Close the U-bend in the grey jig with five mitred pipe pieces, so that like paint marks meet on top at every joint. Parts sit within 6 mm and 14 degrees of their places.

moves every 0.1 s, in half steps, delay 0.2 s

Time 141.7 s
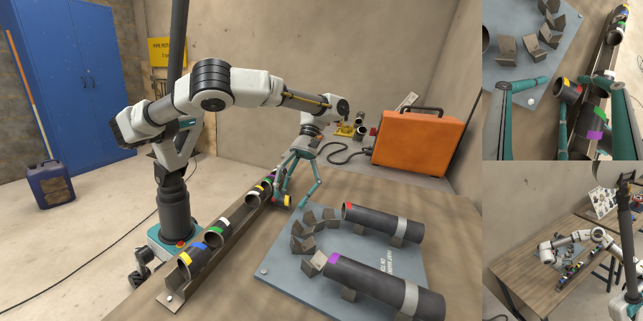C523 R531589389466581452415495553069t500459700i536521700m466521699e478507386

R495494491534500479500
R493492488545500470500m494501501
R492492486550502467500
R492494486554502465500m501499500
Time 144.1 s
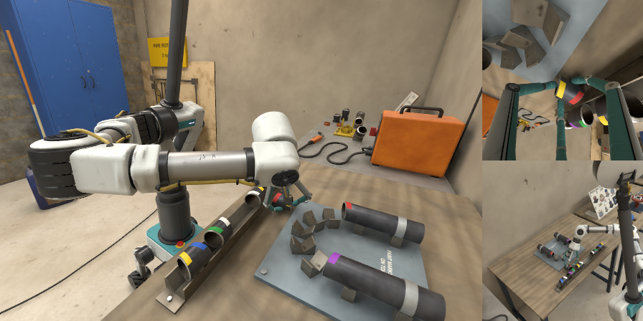C523 R532589387529583547414500551038t500483696i528510699m472510698e423536338

hold
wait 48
R499492503
R499484503
R499470503
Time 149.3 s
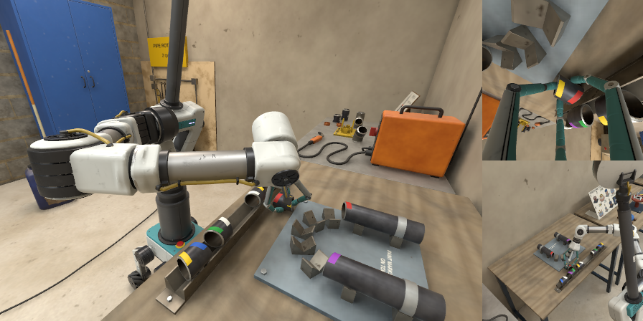C523 R532589387528583547414500551038t500483696i528509699m472509698e423536338

R499456503500502500500
R500444504498512501500
R499438505494528506500
R498432508488556512500
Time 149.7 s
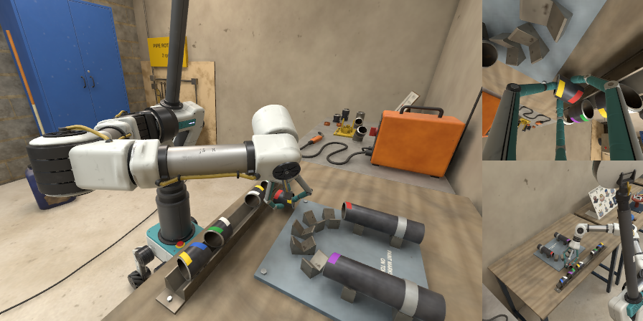C523 R532584387529583547415500553038t500483696i529509699m472509698e423534338

R498430513483582518500e490400522
R505428511480602524500e511376538
R513430511481614530500e536366555
R527438502486620534500e565370573
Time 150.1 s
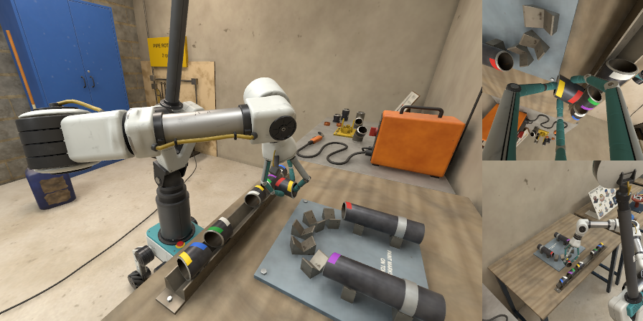C523 R532574387536589528440499580038t500483696i529509699m472509698e422520341

R539444495490622534500
R548452487496622535500
R555464483501622537500
R561478477509622534500
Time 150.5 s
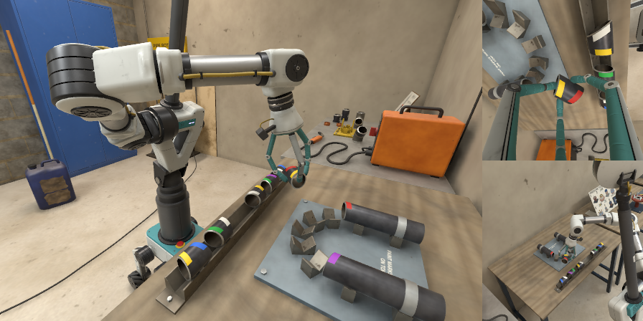C523 R537565385526596500502499600038t500483696i529509699m472509698e435500354

R563486473513622532500
R562494471519622528500
R560500468523622526500
R555506467529620520500
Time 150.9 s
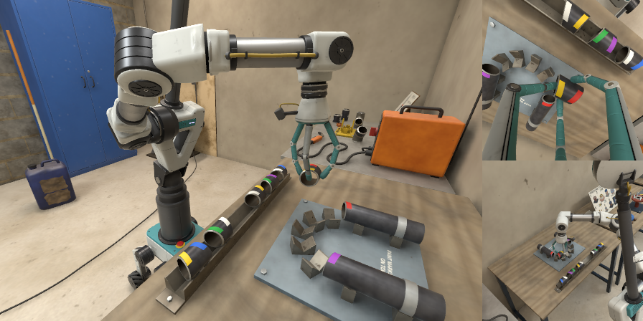C523 R547563379503600498571499570038t500483696i529509699m472509698e454497367

R549514465528614516500
R535518469526598508500
R520520476521580504500
R508516483514554501500
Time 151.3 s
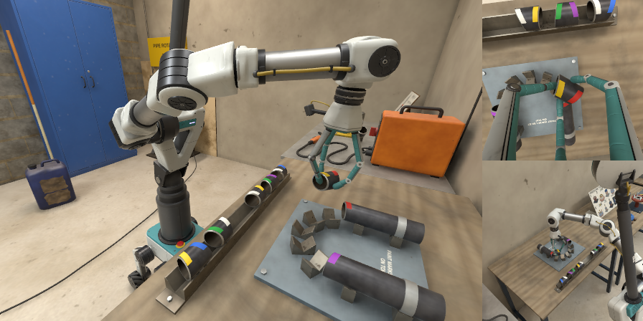C523 R554566375497599514599500517038t500483696i528509699m472509698e466506372

R502508492509532499500
R501502497504516500500
hold
hold
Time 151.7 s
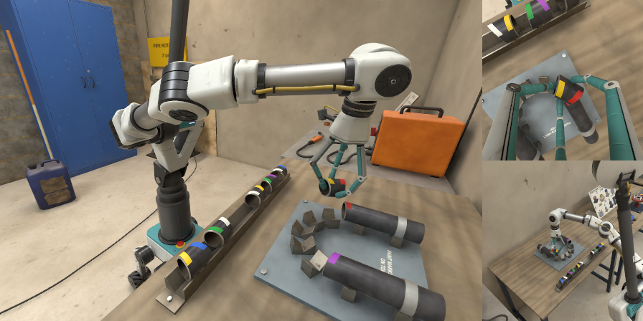C523 R555568373500598520600500498038t500483696i528509699m472508698e466509369

hold
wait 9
R498498504
hold
hold
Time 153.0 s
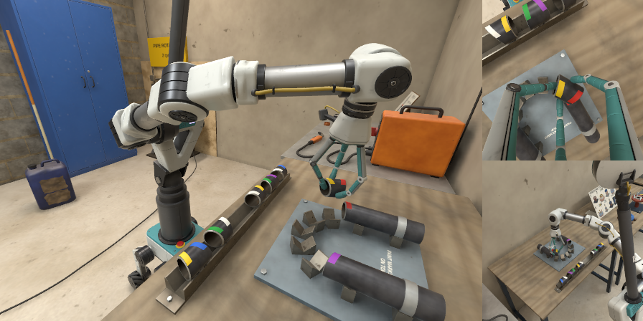C523 R555568373500598520600500497038t500483696i528509699m472508698e466510369

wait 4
R495510499500498496500
R490524492500498493500
R491540485500498493500
R492550479500498493500
R497552483
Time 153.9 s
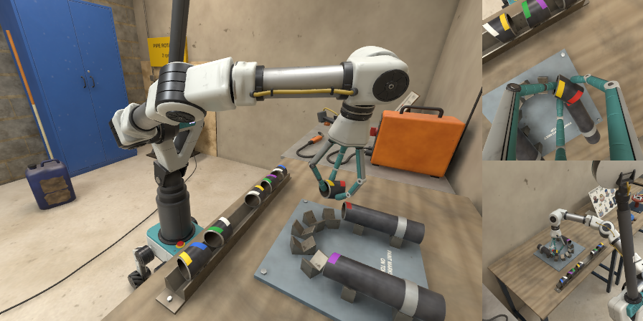C523 R555571372502598520600498498038t500483696i528509699m472508698e463510365

R497548488e496522486
R498536492
R498524497i482495496m517496496
R497514499t500494501i488499497m511500497
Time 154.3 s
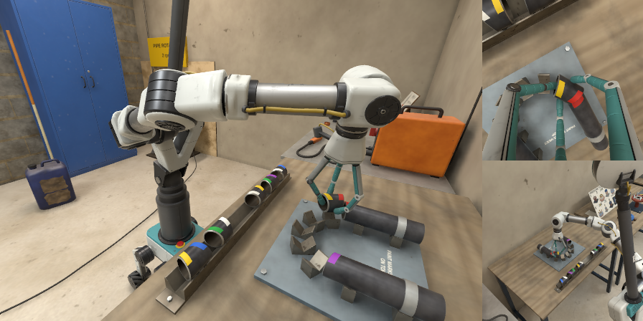C523 R554579369504598520600496499038t500483696i528509699m472508698e461513362

R498508501t500483503i499506500m500506500
Rt500477504i508510501m492510501
R499500503t500482502i508511501m492511501
Ri508510501m492510501
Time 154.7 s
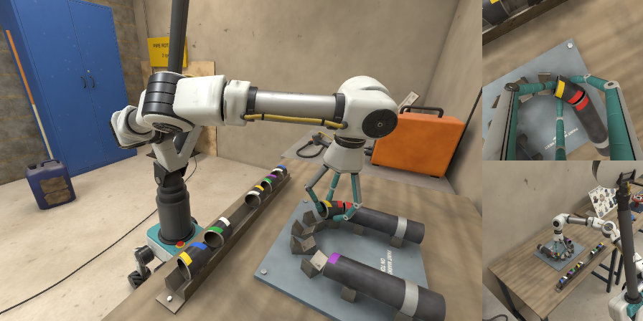C523 R554582368505598520600496499048t500472698i529511699m471511698e460514362

Ri502504500m498504500
hold
Ri499499500m501499500
R499494503t500495500i504502500m496502500
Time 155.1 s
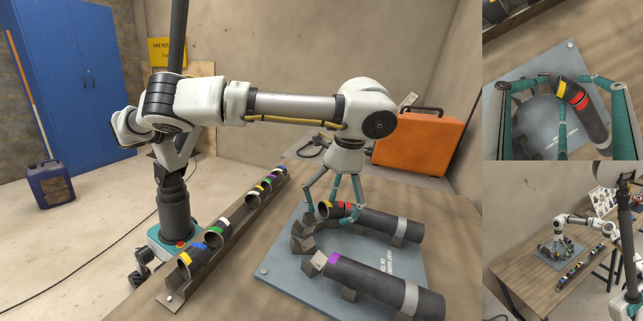C523 R554582368505598520600496499072t500458699i537522700m464522699e461514362

R498490501
R497476499
R495462496
R489448490500494500500
R481440484500480500500
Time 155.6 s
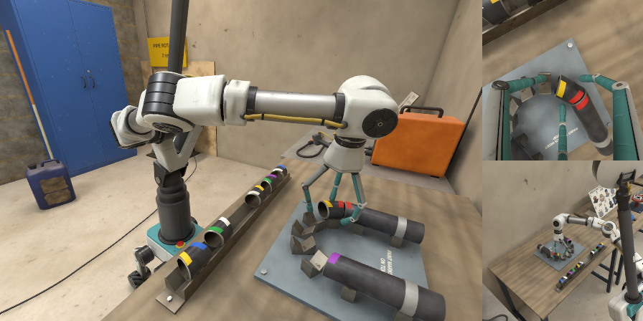C523 R554581368505598520600496499080t500454699i540524700m460523699e460513362

R471442480497454499500
R461448475497420499500
R454460474496392500500
R446470472496374500500
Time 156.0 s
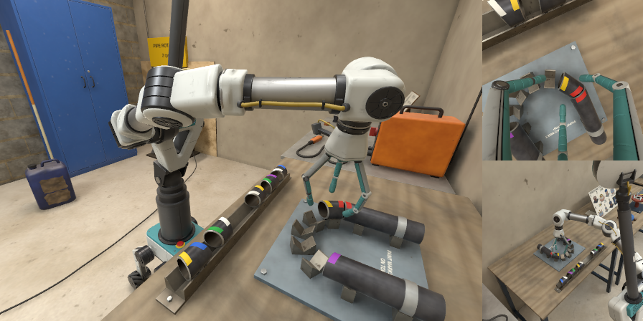C523 R551572365502598520599495513080t500453699i540524700m460524699e460511363

R441480473495366499500
R438486475496362498500
R433490475496362498500
R433494475496362498500e456480478
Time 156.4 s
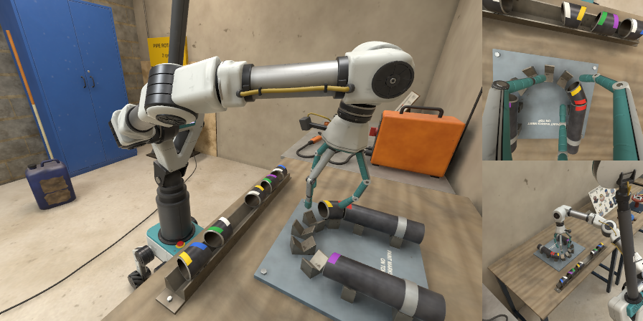C523 R540567359489598514561496579080t500453699i540524700m460524699e460509363

R432496476498360497500e442476470
R432496476498360497500e431482464
R431496474500360496500e424488460
R431498474501360495500
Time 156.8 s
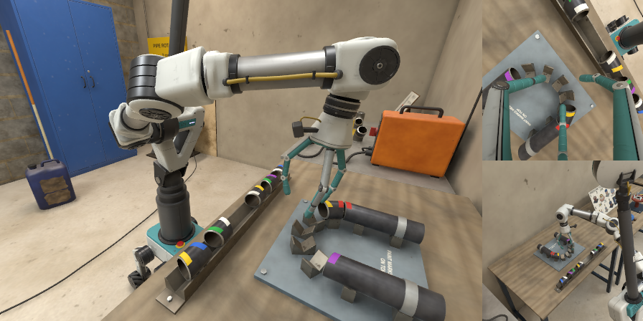C523 R531567354485599503498496600080t500453699i540524700m460524699e450505359

R428498474502360496500
R428496474502362496500
R429496473502362496500
R429498473503362498500e408524457
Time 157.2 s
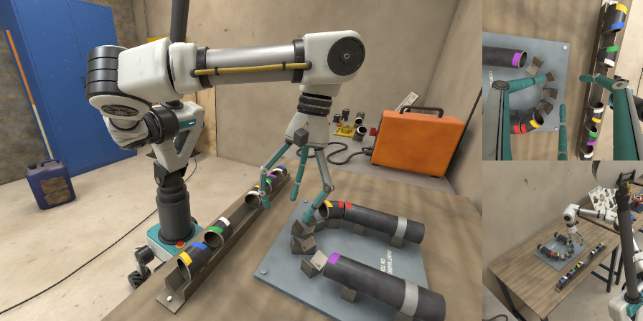C523 R520567349490599494429497570080t500453699i540524700m460524699e436505351

R429498473504360500500e408530460
R430498470504360500500e409528466
R430496470504360500500
R430496470505360501500
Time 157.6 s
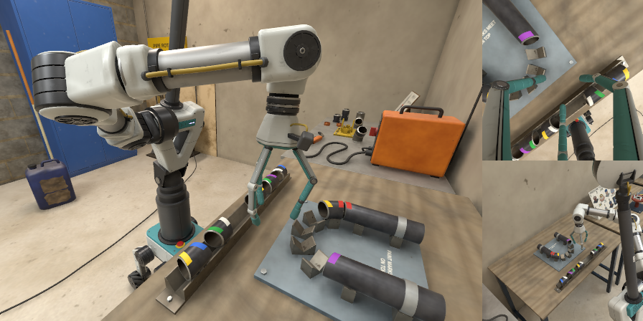C523 R509567344498600491400498501080t500453699i540524700m460524699e420508345

R430498470504360502500
R432498469505360504500
R432498469503360505500e437536485
R432498469503362505500e440528490
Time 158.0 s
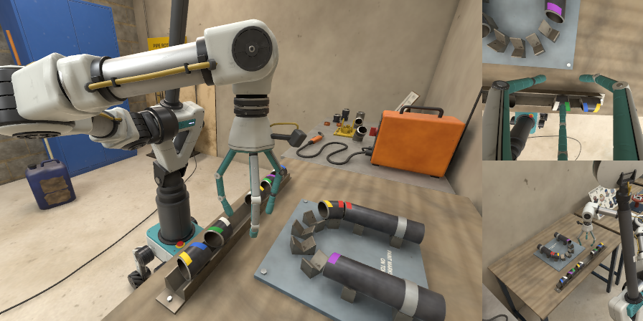C523 R498567339504600494428499431080t500453699i540524700m460524699e407514341

R433498471501362506500
R433502471501360506500
R436508471501360506500
R437512470499362505500
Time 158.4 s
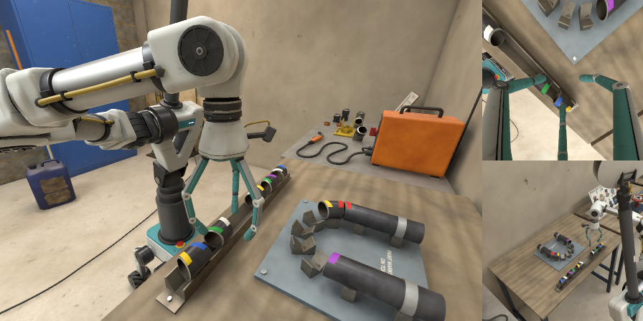C523 R487567334504600499496499400080t500453699i540524700m460524699e397519339

R446518477499374505500e460528496
R457522484498392504500e466522497
R473524491498418504500
R486516497499448503500
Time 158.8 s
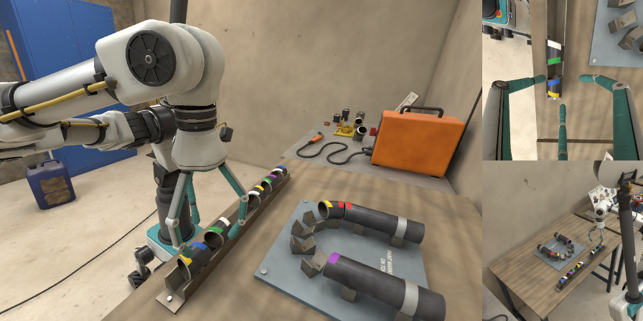C523 R477570329501600500565499424080t500453699i540524700m460524699e391523339

R494508501499472503500
hold
hold
R499498503500498500500
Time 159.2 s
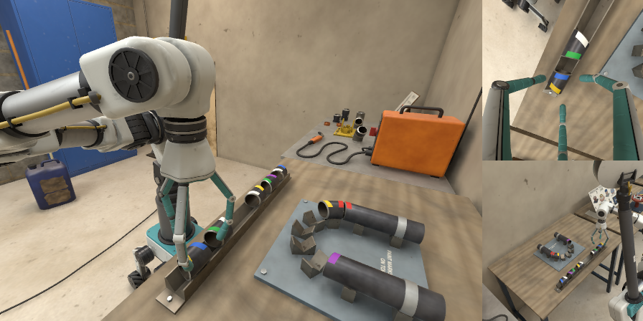C523 R475573328500600500585500447080t500453699i540524700m460523699e390524339

hold
hold
R501510502
R502522503
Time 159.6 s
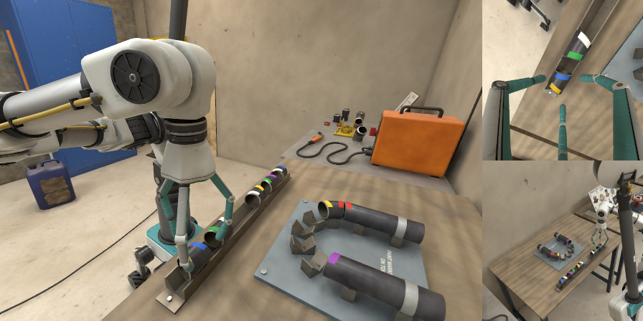C523 R475573328500600500585500447080t500453699i540524700m460523699e390524339

R502538503
R501546502i500499500m500499500
R501544502t500505500i494496500m506496500
R499538503t500502500i498499500m502499500
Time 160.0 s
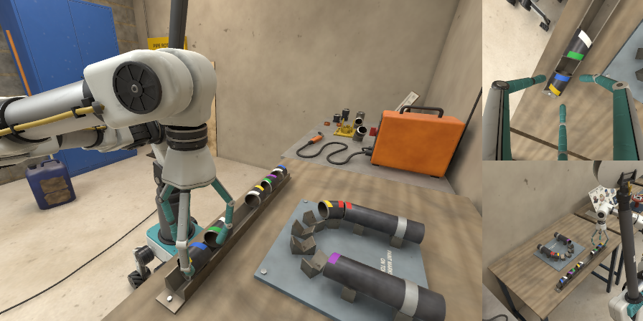C523 R475577328500600500585500447080t500453699i540524700m460523699e389526338

R499526503t500507500i494497500m506497500
R499514503t500510500i495498500m504498500
R499506503t500510500
Rt500498500i496497500m504497500
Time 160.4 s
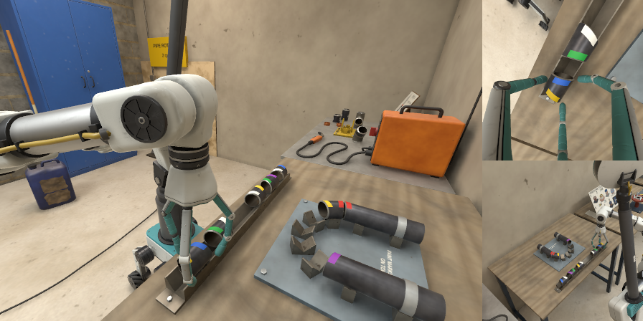C523 R475583328500600500585500447070t500458699i536521700m464521699e388529338

Rt500497500i496497500m504497500
Ri496497500m504498500
Rt500505499i496498499m503498499
Rt500511499i491495498m509495498
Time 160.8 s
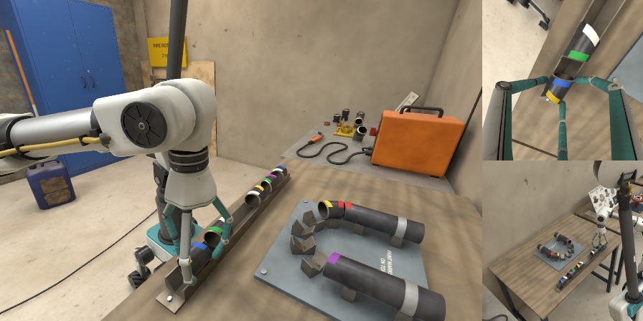C523 R475584328500600500585501447063t500458700i530518700m469517700e388529338

Rt500516497i485491496m515491496
Rt500516497i486490496m515491496
R500492504t500519497i488489497m512490497
R500484504t500518497i493489497m506489498
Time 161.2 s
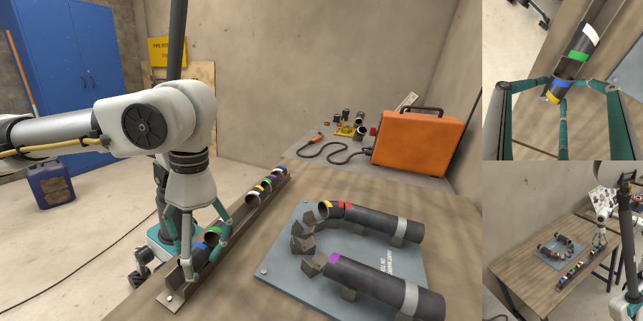C523 R475584328500600500585500447049t500460699i521516698m479516698e388529338

R500466504i493488497
R500444504i494487497m505487497
R505426509500508500500e514470503
R516412514499520498500
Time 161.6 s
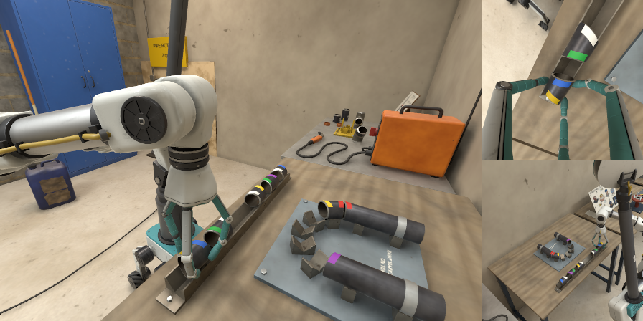C523 R475580328500600500585500447049t500461699i521516698m479516698e389528338

R529412524500544500500i495486497m504487498
R546422537500574500500
R562442549500602500500
R574460556498620501500i496486498m503487498e567458511
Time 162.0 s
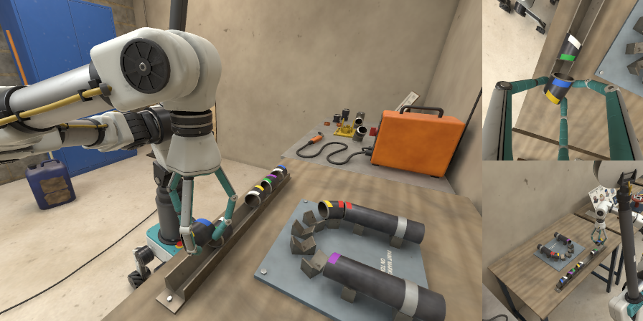C523 R479568331500600500573500431049t500460699i521516698m478515698e394521339

R580476562498628501500
R581486563500632500500i497486498m502487498
R581492563499632498500
R581496563499632498500e573474516
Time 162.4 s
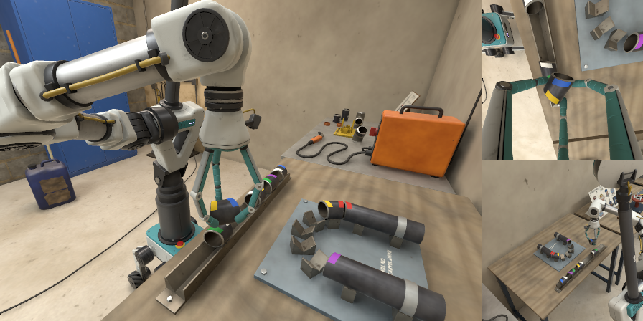C523 R491563339500600500514500401049t500460699i521515699m478515698e406514341

R582496562499632498500i498486498m502487498e573474519
R582496562500634500500e574468525
R583496564500634500500
R582498562500634500500
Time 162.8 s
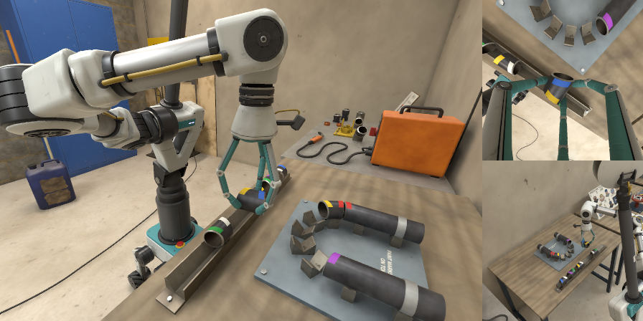C523 R505563349500600500444500417049t500460699i522515699m478515698e418509344

R582496565499632498500
R581496563499632498500
R581496563499632498500e579478541
R582498562499634498500e579478545
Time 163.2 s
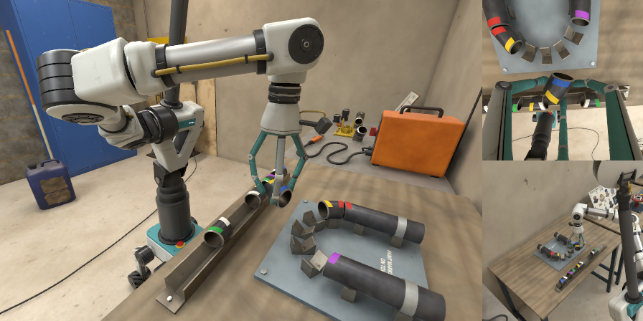C523 R518563359499600500403499476049t500460699i522515699m478515698e431505349

R584500561499634498500e577478549
R583504559499634498500e578484551
R576512552499624498500e570492546
R564526536499610498500
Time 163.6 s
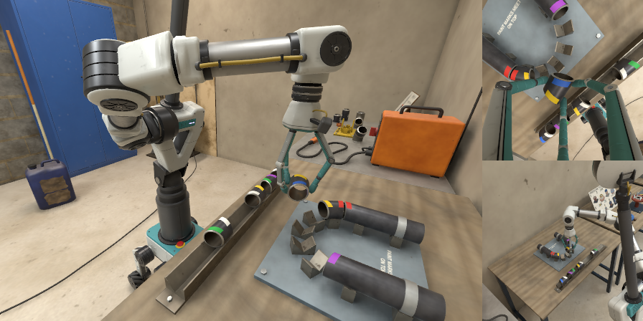C523 R533564369499600500417500556049t500460699i522515699m478515698e443501357

R547528520499584498500
R525520510500556500500
R510510505501530497500
hold
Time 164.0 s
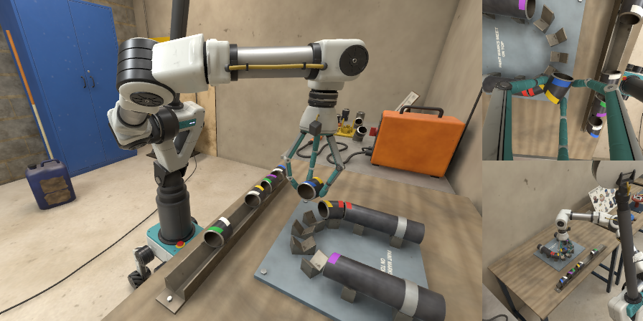C523 R540568372500600500448500585049t500460699i522515699m478515698e451501362

hold
R499498503
hold
hold
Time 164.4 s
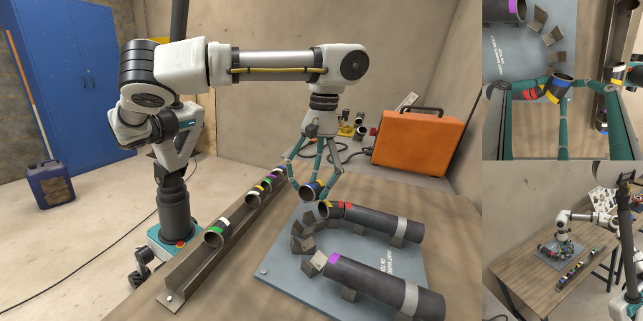C523 R541569372501600500453500588049t500460699i522515699m478515698e451501362

R502510499
R503524493
R507540489498500501500
R508550486
R507548489
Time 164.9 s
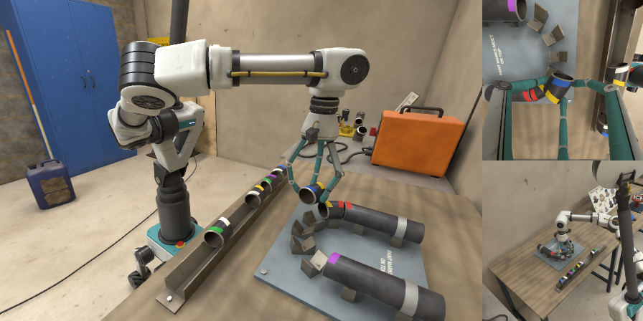C523 R542572371500600500453500588049t500460699i522515699m478515698e452503361

R506544491
R503534493
R502526496t500514498i497492499m502493499
R500518500t500505500i499497500m500497500
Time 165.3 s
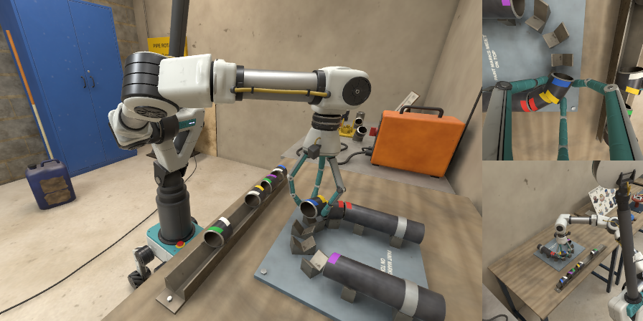C523 R543580369500600500453500588049t500460699i522515699m478515698e453507360

Rt500499500i501500500m499500500
Rt500499500m499500500
Rt500498500i502501500m498501500
Rt500498500i503501500m497501500
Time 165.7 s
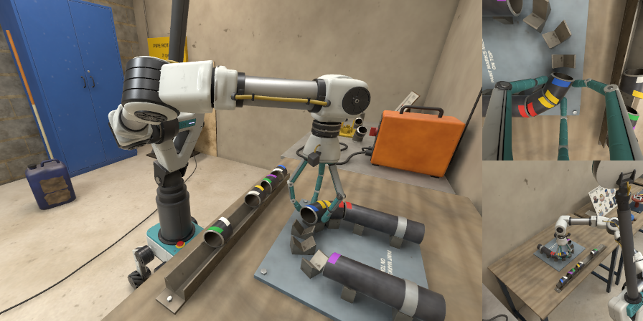C523 R543582369500600500453500588052t500457700i522516699m478516698e453508359

Rt500495500i508503500m492503500
Rt500491500i518508501m483507501
R499498503t500493500i515507501
Rt500498500i509504500
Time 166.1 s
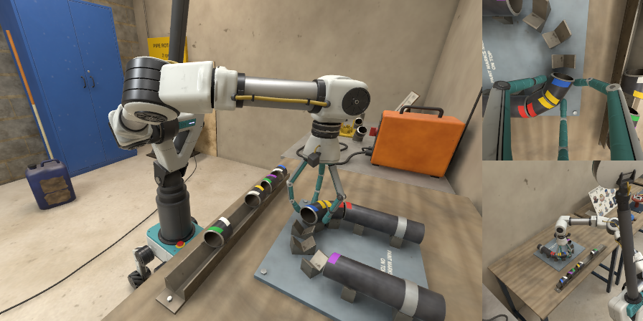C523 R543583369500600500453500588068t500452700i531520699m469519699e453508359

R499496503t500503500
R499484503t500504500i501500500
R499468505t500503500i501500500
R497440518t500502500
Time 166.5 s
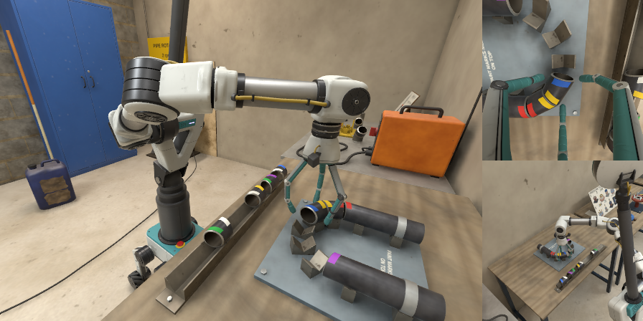C523 R543582369500600500453500588082t500451700i540524699m460524699e453508359

R491418538500498500500
R482418574500494500500e497456525
R473434610500488500500
R466460636500478500500
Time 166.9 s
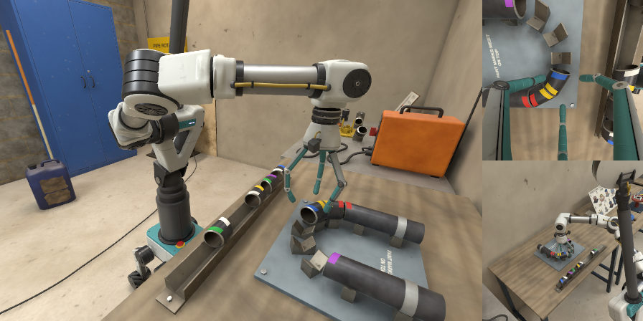C523 R542572373501600500452500588081t500453700i541524700m460524699e452503362

R464480648500468500500
R463492654501460502500
R462498657501454502500
R462502657501452502500
